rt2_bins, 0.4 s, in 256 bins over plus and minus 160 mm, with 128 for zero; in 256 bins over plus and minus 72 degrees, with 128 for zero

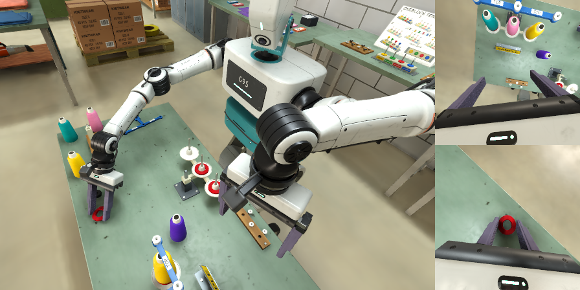R 697 -10 747, 37 29 -88, 61 -80 0, 49. L 409 390 1048, 0 0 -100, 34 -94 0, 128. Base. Camera 610 525 1499, -42 -58 -70, -84 53 6

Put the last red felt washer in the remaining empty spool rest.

0 113 127 157 128 128 136 157 128 128 128 128 128 128 0 128 128 128
